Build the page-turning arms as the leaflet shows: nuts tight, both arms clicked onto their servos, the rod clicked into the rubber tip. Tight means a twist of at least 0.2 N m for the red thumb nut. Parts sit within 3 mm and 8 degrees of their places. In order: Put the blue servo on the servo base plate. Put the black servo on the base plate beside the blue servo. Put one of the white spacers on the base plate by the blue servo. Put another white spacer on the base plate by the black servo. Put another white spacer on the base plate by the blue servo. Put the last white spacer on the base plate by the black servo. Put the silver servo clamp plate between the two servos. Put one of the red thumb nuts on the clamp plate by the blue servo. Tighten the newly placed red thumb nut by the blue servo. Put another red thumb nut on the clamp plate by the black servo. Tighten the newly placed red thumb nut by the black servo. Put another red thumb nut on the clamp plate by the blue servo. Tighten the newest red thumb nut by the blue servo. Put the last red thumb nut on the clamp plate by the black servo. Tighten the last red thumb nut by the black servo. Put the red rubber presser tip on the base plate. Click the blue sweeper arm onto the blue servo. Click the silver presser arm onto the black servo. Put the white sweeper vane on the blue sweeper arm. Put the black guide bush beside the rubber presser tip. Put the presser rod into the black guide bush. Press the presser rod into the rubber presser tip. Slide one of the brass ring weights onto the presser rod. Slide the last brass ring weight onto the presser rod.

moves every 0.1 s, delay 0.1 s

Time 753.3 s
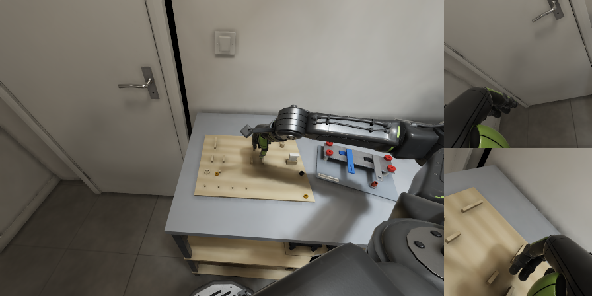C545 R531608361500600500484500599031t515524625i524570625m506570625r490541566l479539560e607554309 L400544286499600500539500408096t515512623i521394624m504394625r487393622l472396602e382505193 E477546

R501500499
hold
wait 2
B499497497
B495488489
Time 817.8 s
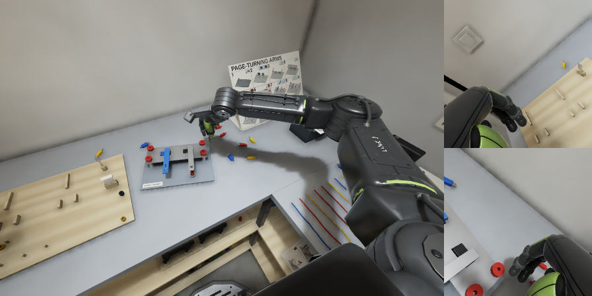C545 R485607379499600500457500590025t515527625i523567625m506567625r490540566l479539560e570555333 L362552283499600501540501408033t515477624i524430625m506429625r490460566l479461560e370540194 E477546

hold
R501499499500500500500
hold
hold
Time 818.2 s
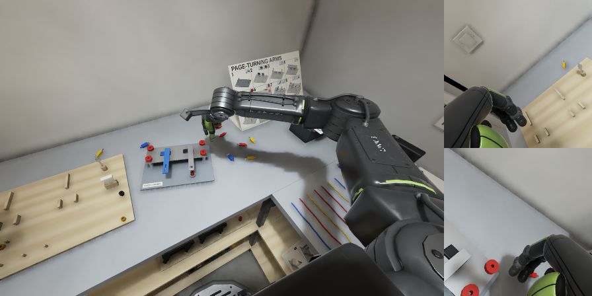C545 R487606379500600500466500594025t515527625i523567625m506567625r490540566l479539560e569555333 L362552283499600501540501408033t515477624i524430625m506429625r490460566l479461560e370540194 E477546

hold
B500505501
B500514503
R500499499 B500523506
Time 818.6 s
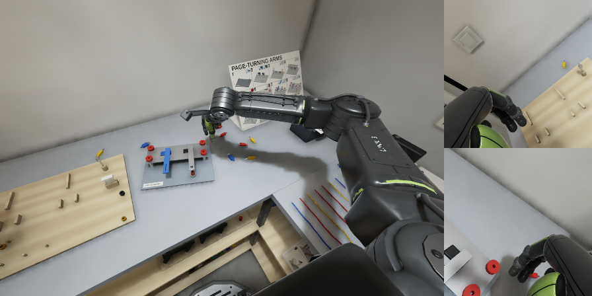C545 R486607379499600500465500594025t515527625i523567625m506567625r490540566l479539560e569555333 L362552283499600500540501408033t515477624i524430625m506429625r490460566l479461560e370540193 E477546

L496501497500500499500 B500532508
B500541510
B500548511
B499552513
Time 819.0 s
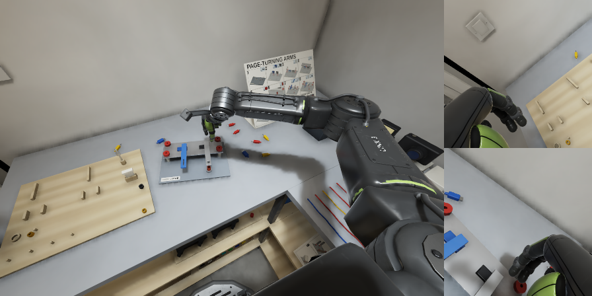C545 R486607379499600500465500594025t515527625i523567625m506567625r490540566l479539560e571555334 L362552283500600500540500408033t515477624i524430625m506429625r490460566l479461560e372540195 E477546

B499556514
B500558514
B500559514
B499558515
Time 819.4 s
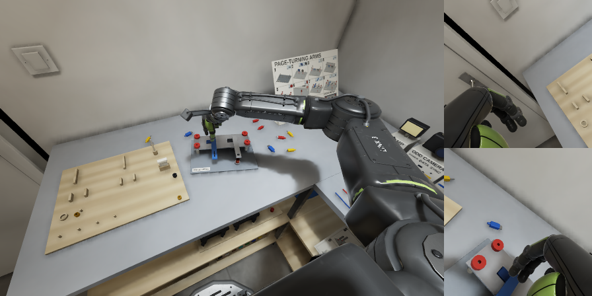C545 R487606379499600500465500594025t515527625i523567625m506567625r490540566l479539560e573555334 L362552283500600500540501408033t515477624i524430625m506429625r490460566l479461560e373540196 E477546

B499556514
B500551513
B500545511
B500538509
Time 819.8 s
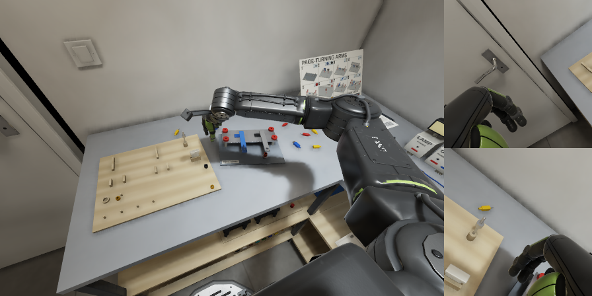C545 R487606379500600500465500594025t515527625i523567625m506567625r490540566l479539560e573555334 L363552283500600501540500408033t515477624i524430625m506429625r490460566l479461560e373540196 E477546

B500530507
B500521505
R502499500 B500512503
hold
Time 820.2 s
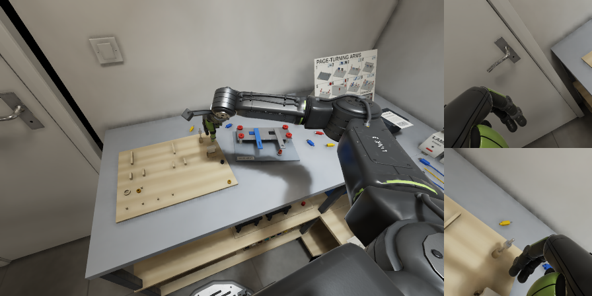C545 R488607379500600500465500594025t515527625i523567625m506567625r490540566l479539560e572555334 L363552283500600500540500408033t515477624i524430625m506429625r490460566l479461560e372540195 E477546

hold
hold
hold
hold
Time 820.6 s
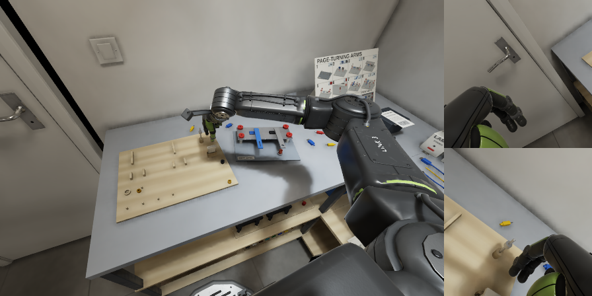C545 R487607379499600500466500594025t515527625i523567625m506567625r490540566l479539560e569555333 L363552283499600500540500408033t515477624i524430625m506429625r490460566l479461560e369540194 E477546

hold
hold
hold
hold
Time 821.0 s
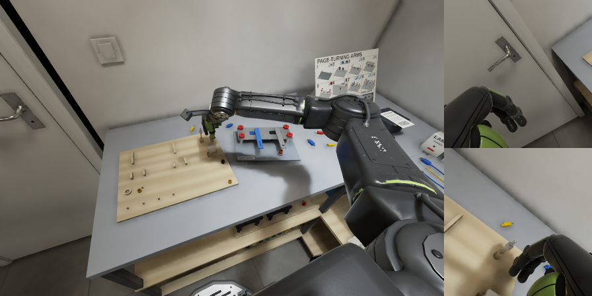C545 R487606379500600500465500594025t515527625i523567625m506567625r490540566l479539560e570555333 L362552283500600500540500408033t515477624i524430625m506429625r490460566l479461560e370540194 E477546

R504514499
R505527497
R504520498
R502506499
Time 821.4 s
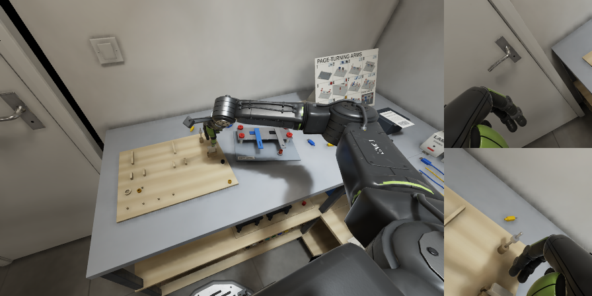C545 R488614378500600500465500594025t515527625i523567625m506567625r490540566l479539560e570558333 L362552283500600500540500408033t515477624i524430625m506429625r490460566l479461560e370540194 E477546

hold
hold
R501507499
R501515498501500500500
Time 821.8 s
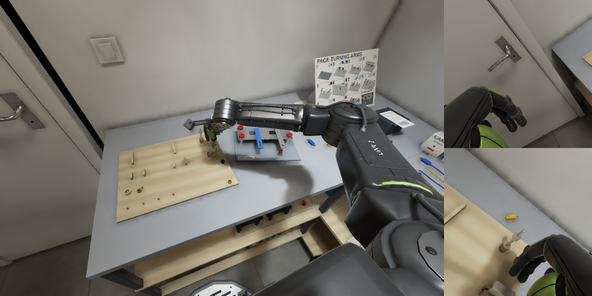C545 R488616379500600500466500594025t515527625i523567625m506567625r490540566l479539560e570559333 L362552283500600500540500408033t515477624i524430625m506429625r490460566l479461560e370540194 E477546

R501515498
R501510499
R501505500
hold
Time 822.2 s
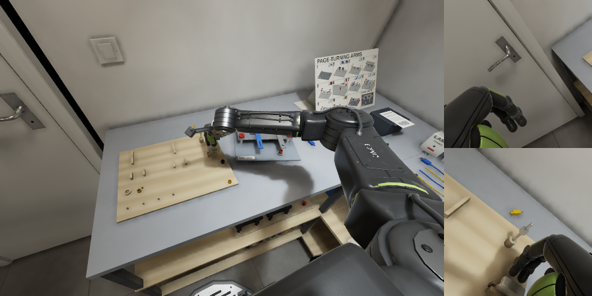C545 R488621378500600501465499594025t515527625i523567625m506567625r490540566l479539560e570562332 L362552283500600500540500408033t515477624i524430625m506429625r490460566l479461560e370540194 E477546

hold
Rt500505500i500495500m500495500
hold
Rt500505500i500495500m500495500
Rt500505500i500494500m500495500
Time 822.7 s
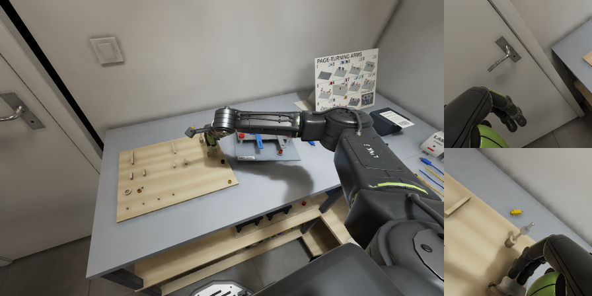C545 R488621378500600501465499594017t515531625i523563626m506563625r490540566l479539560e570562332 L362552283500600500540500408033t515477624i524430625m506429625r490460566l479461560e370540194 E477546

Rt500505500i500495500m500495500
Rt500505500i500494500m500495500
Rt500502499i500498499m500499499
Rt500506497i500497498m500498498r500500499l500500499
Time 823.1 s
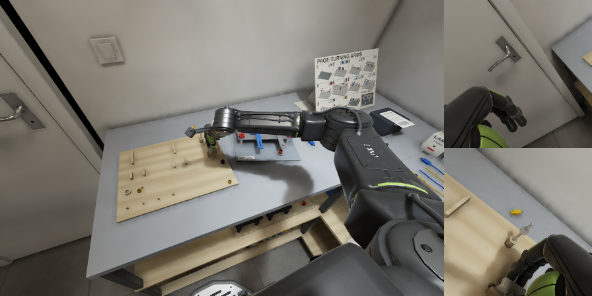C545 R488621378500600501465499594010t515534625i524559626m507559626r490540566l479539560e570562332 L362552283500600500540500408033t515477624i524430625m506429625r490460566l479461560e370540194 E477546

Rt501509497i499496498m499497498r500500497l501500497
hold
Rt500507498r500500497l501501497
Rr500500497l501500497
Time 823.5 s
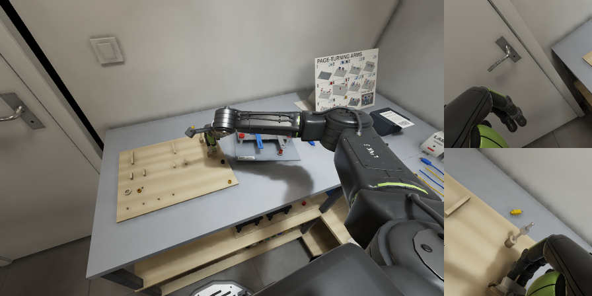C545 R488621378500600501465499594009t515535624i524559625m506559625r490540563l479539557e570562332 L362552283500600500540500408033t515477624i524430625m506429625r490460566l479461560e370540194 E477546

Rl500500498
Rt501507498r500500497l500500498
R501496499
R501492499
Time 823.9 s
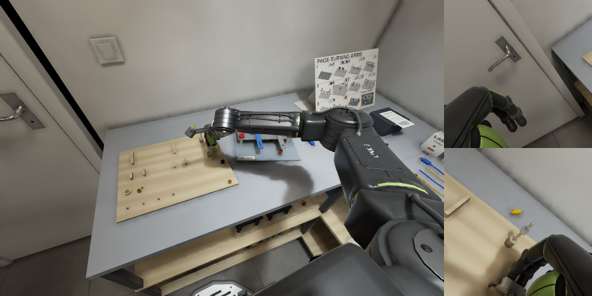C545 R488621378500600501465499594009t515534624i524559625m506559625r490540560l479539554e570562332 L362552283500600500540500408033t515477624i524430625m506429625r490460566l479461560e370540194 E477546

R503481498500499500500r500501498l500501499
R507472495500496500500e511484499
R515477489500490500500
R522488484500485500500
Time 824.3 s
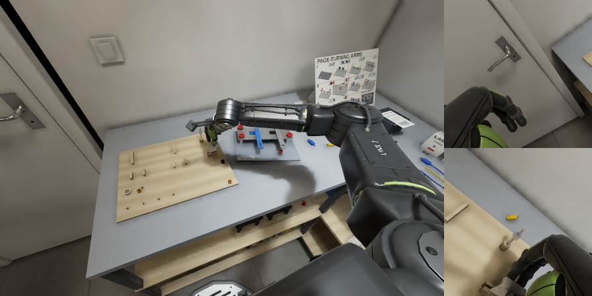C545 R490612377500600501461499592009t515534624i524559625m506559625r490541558l478540553e572558332 L362552283500600500540500408033t515477624i524430625m506429625r490460566l479461560e370540194 E477546

R525493484500482500500r500501499l500501499
R525494486500482500500
R526495488499482500500
R527495491499481500500
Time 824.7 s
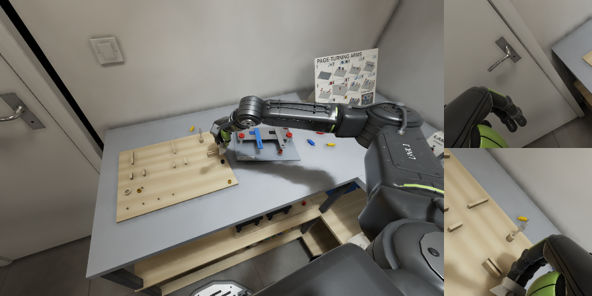C545 R500610370500600501438499579009t515534624i524559625m506559625r490542557l478541552e586555327 L362552283500600500540500408033t515477624i524430625m506429625r490460566l479461560e370540194 E477546

R529493495500481501500
R530493497500482501500
R532493501500482500500
R532493504500482499500
